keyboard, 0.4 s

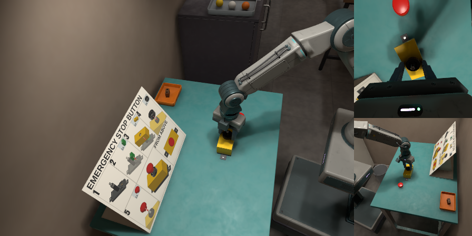R 107 822 585, -2 100 1, 80 2 -60, 48. Base. Camera 893, -9 77 64, 99 11 0

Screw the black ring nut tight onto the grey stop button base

> q47
